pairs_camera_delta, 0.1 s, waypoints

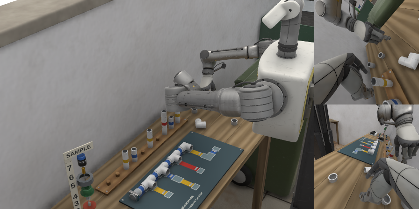R 300 -16 2200, 31 89 33, -56 45 -69, 28, tips 14 20 134, 17 81 135, 7 47 80, -11 44 71. L 110 -14 2121, -31 74 60, -34 51 -80, 32, tips 13 -18 134, 16 -84 136, 7 -47 80, -11 -43 71. Base. Camera 1245, -4 -85 -52

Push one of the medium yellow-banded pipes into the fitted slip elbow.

R: position x=+1 y=+0 z=+1 rotation rx=-0.1 ry=+0.0 rz=+0.1 grip=+1 thumb thumb_x=+0 thumb_y=+0 thumb_z=+0 middle middle_x=+0 middle_y=+0 middle_z=-1 ring ring_x=+0 ring_y=+0 ring_z=+0 | L: position x=+0 y=+0 z=+0 rotation rx=-0.1 ry=-0.3 rz=-0.6 grip=+1 thumb thumb_x=+0 thumb_y=-1 thumb_z=+0 index index_x=+0 index_y=+1 index_z=+0 middle middle_x=+0 middle_y=+0 middle_z=+0 ring ring_x=+0 ring_y=+0 ring_z=-1 | base forward=+0 left=+0 turn_left=+0.0
